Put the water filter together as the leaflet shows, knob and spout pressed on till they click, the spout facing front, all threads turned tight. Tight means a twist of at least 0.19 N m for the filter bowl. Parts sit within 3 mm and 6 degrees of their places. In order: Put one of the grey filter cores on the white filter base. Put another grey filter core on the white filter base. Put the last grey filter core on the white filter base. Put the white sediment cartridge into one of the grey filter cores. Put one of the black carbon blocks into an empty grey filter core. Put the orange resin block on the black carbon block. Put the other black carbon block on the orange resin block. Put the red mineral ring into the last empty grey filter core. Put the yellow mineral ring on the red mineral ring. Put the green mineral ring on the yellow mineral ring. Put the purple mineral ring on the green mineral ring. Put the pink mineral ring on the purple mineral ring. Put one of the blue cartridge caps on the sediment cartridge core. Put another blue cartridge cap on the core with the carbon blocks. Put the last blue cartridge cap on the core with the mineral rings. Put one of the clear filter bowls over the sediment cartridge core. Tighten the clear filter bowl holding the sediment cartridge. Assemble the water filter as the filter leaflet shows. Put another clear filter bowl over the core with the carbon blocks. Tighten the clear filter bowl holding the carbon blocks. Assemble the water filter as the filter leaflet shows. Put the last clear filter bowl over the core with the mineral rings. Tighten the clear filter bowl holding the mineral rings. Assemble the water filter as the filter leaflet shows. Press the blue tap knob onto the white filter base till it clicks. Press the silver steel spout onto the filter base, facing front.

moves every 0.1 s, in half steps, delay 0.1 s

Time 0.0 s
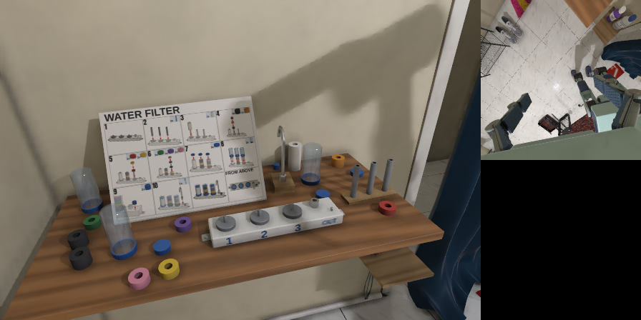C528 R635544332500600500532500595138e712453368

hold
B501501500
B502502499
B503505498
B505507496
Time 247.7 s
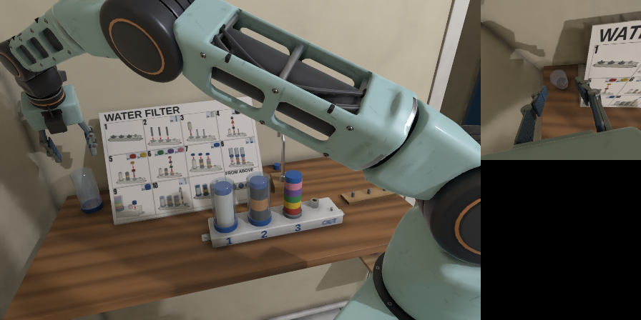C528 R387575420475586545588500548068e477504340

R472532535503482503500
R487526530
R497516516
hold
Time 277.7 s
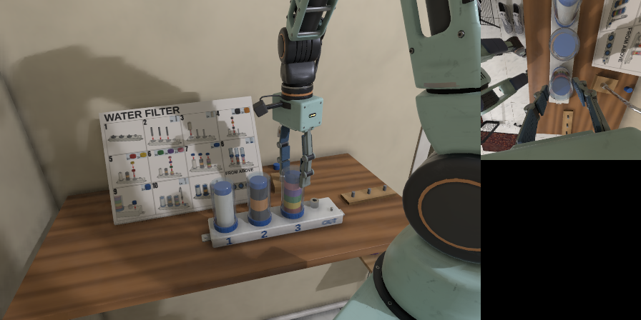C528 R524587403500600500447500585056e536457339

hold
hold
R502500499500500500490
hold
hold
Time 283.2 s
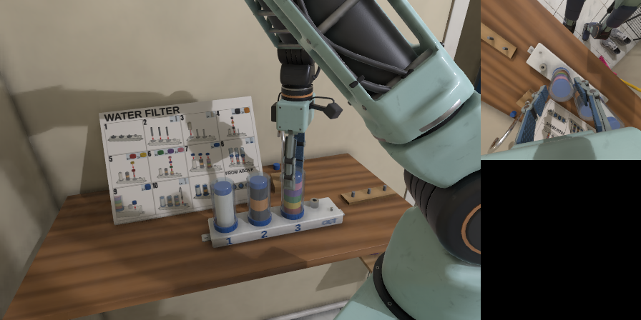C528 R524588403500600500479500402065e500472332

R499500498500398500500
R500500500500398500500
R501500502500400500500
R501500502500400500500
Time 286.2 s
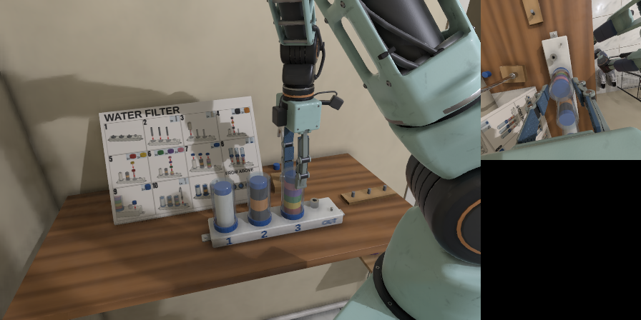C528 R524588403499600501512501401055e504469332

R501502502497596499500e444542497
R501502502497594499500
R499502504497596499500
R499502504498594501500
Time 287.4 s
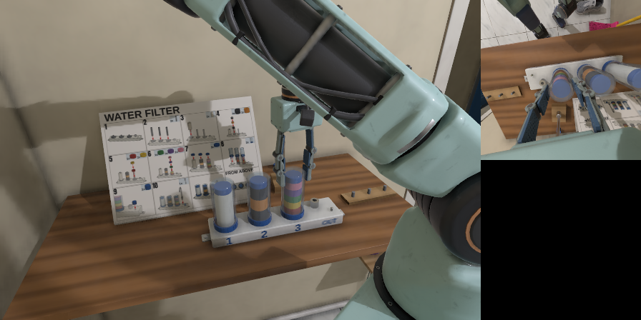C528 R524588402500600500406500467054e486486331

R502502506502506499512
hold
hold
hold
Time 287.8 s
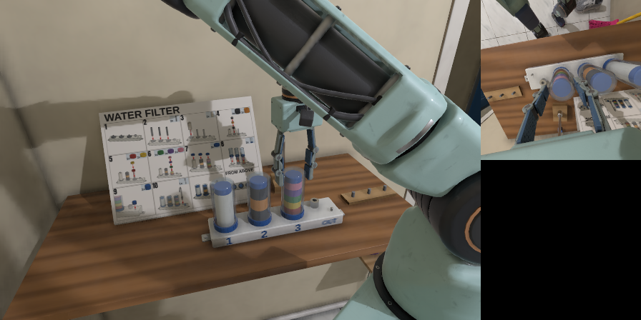C528 R524588403500600500405500469067e485486331

R500500500500502500500
hold
hold
R500480500
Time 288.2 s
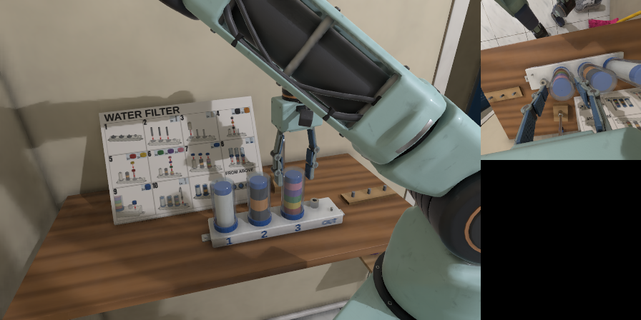C528 R524588403500600500405500470067e485486331

R503456503
R512438517505494502500
R524436536510488505500
R537460561515484507500
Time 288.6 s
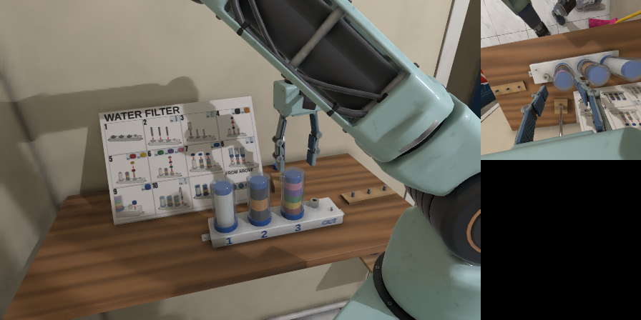C528 R526578406499600503406500467067e488483329

R543496580520482508500e538478554
R542520587522478509500e542482566
R535532581523478511500e548484570
R529540577526478514500e553488570
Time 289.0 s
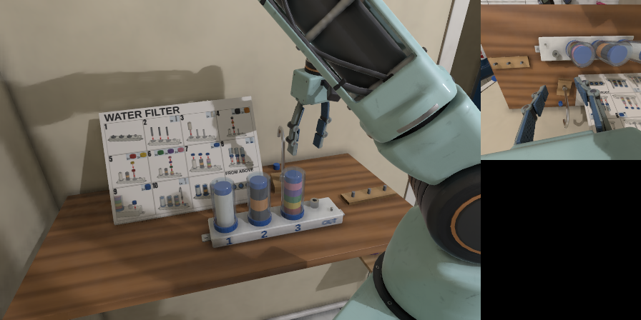C528 R534578423491598516412499453067e497477340

R523544577526476514500
R518544574524476515500
R514546574522478515500
R507550572521478516500e544534586
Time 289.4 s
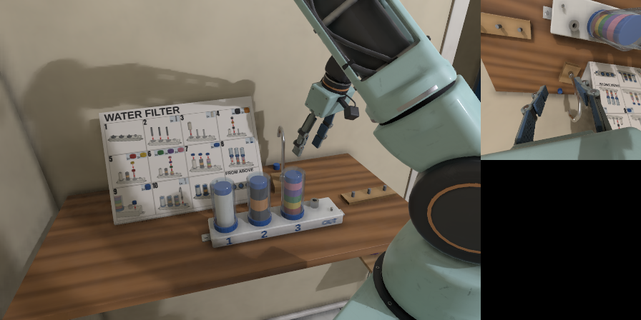C528 R539587439476592530421499438067e509476357

R501554574521476518500e541550591
R493558577521478518500
R483558578519478519500
R465556570517480517500
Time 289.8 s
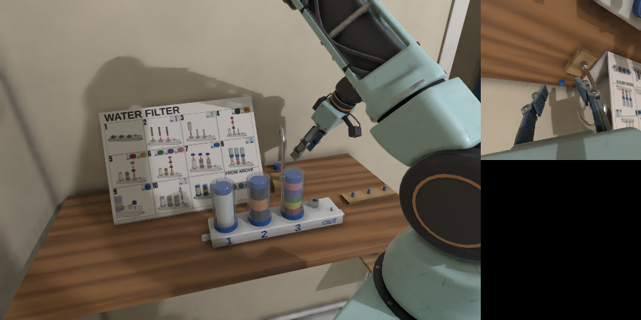C528 R539599455459584536433500426067e518486376

R454550557514484514500
R456536537508492510500e499544528
R464520519
R480508505
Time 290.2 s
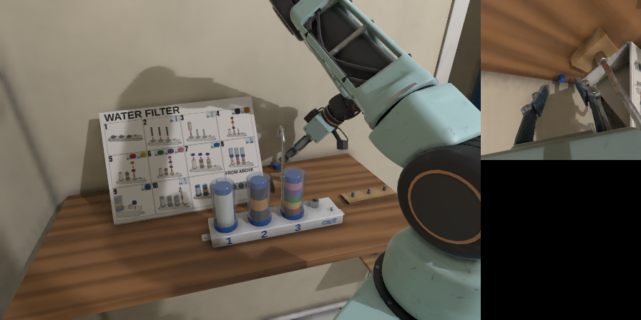C528 R531608466448577537441499419067e523499387

R494502500
hold
hold
hold
hold
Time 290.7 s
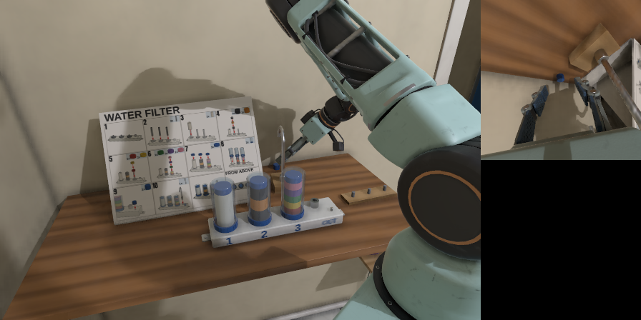C528 R529608466448577538441500420067e522499387

hold
R498500501500500500467
hold
hold
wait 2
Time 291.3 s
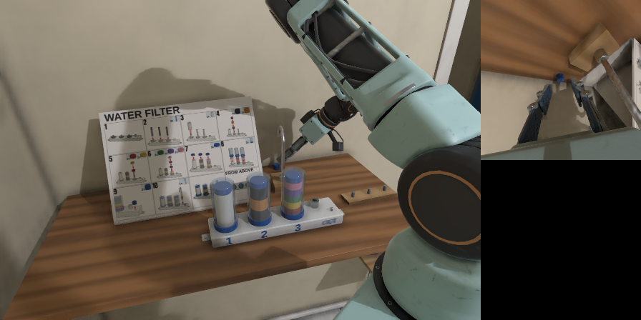C528 R529608467448577538441500420041e522499387

hold
hold
hold
R491514505
R481530513
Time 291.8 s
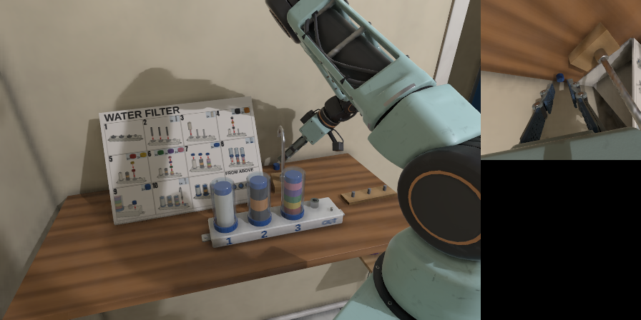C528 R528609467448576538441500420034e522500388

R476538517
R478534516
R483526512
R492520507
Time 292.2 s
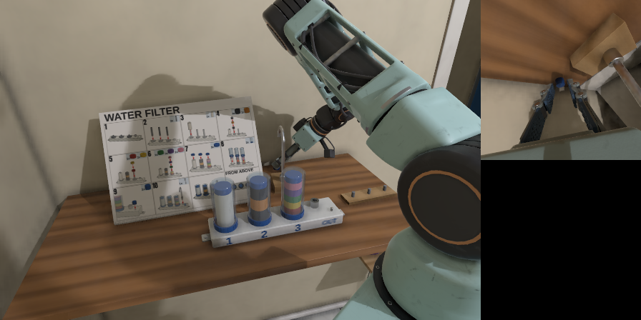C528 R524616470448577538441500419034e521506390

R497512503
hold
hold
hold
R500500500500498500480
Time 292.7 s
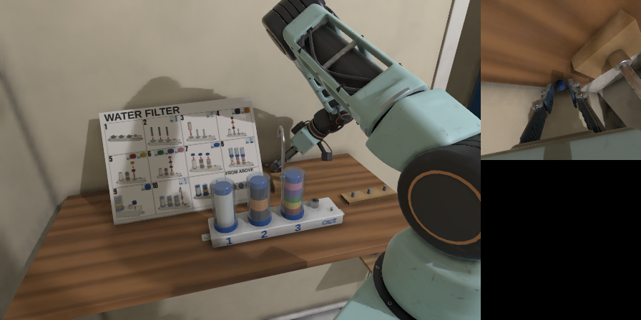C528 R523618471448577538441500420034e521507391

hold
R500500500500500500500
hold
hold
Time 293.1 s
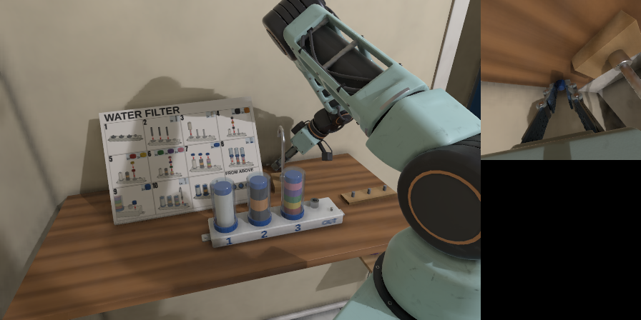C528 R523618471448577538441500419021e521507391

hold
hold
R500500500500500500490
hold
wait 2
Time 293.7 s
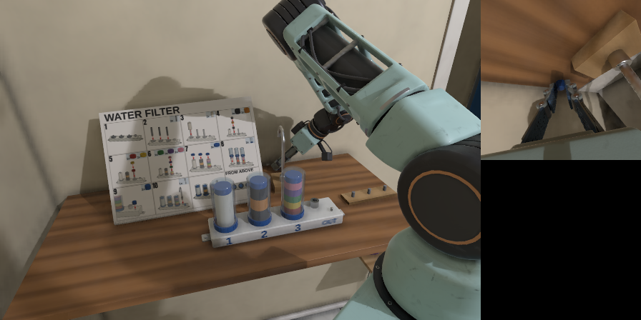C528 R523618471448577538441500419021e521507391

hold
R510482492
R521464486
R529454479e503468484
R532452471
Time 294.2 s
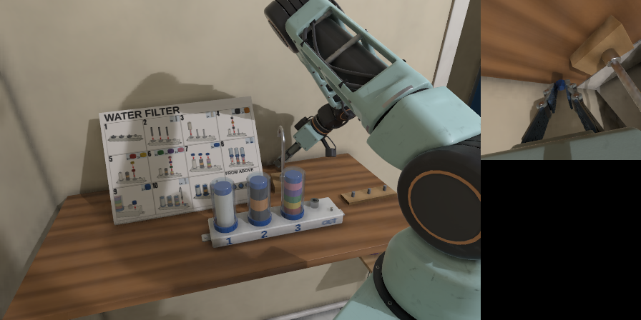C528 R527612468448577538441500419021e522502389

R532456448500496500500
R536462421500492500500
R533472403500486500500e513456476
R531480397498482501500e514464480
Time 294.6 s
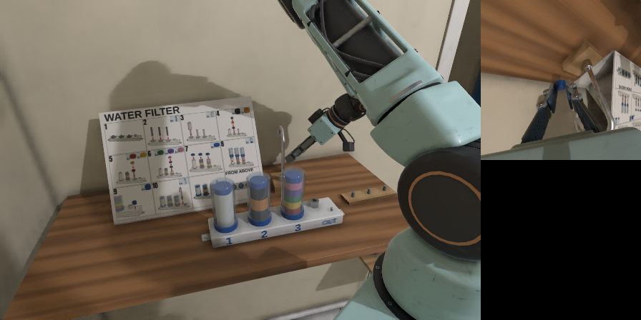C528 R535603452446576536445501416021e524491383

R531486396498480501500e518470485
R532490393498480501500e521474488
R533494395498480501500e523480492
R531502396497480499500
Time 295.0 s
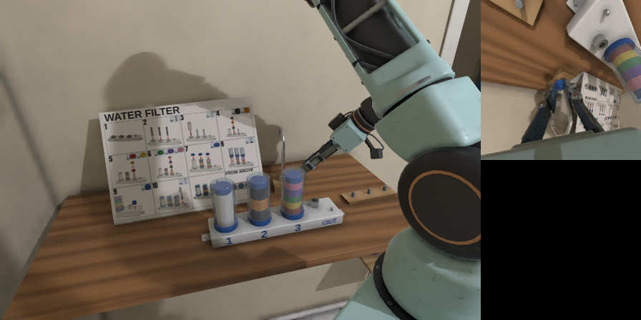C528 R541601430442576529457501410021e528485379

R531510397497480499500
R530516404498484501500
R522516426498490501500
R515514454498494501500e508510512
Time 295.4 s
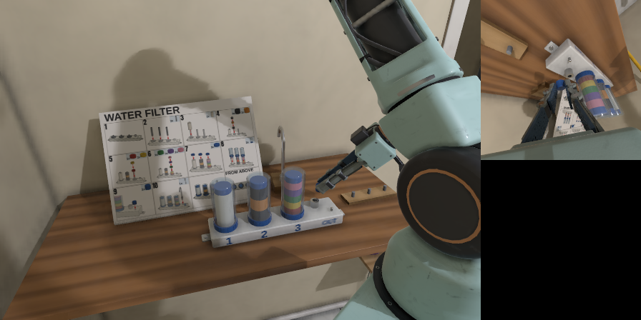C528 R547603410439576522467501406021e534483380

R507510478e501510510
hold
hold
hold
hold
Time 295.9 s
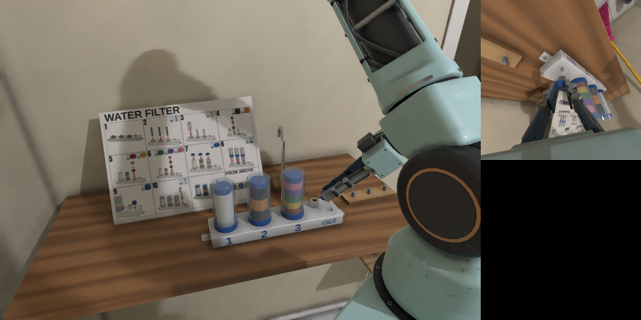C528 R548604407439576521468500405021e534485381

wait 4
R512504485
R522506471
R519508476
R510510488
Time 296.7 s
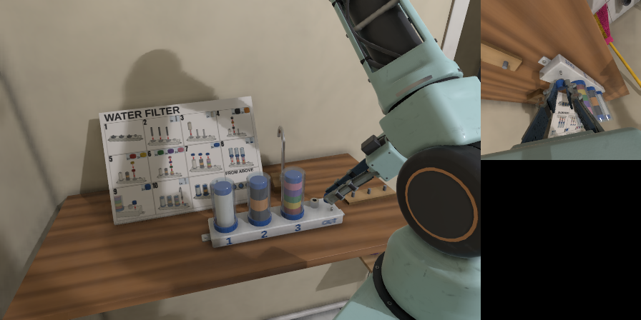C528 R551605403439576521468501405021e537485383

R502514495
R502514499
R500514500
R500514500
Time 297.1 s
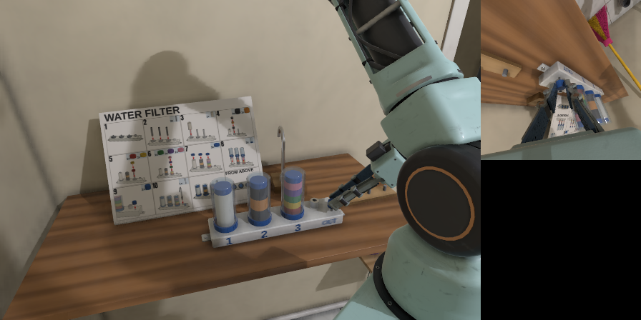C528 R552607402439576521468500405021e538487384

R500514500
R500514500
R500514500
R500516500499500498500
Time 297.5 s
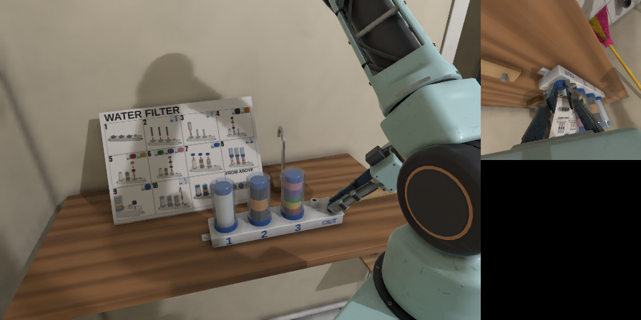C528 R551610402438576521468500405021e539490387

R500516500
hold
hold
R500506500
R500498500e487496494
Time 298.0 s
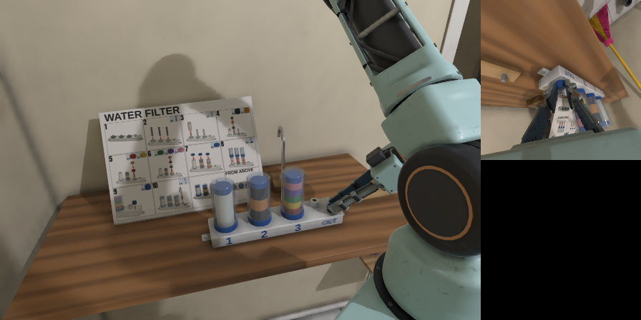C528 R551611402438575521468500405021e539490387

hold
hold
hold
R502498499500500500521
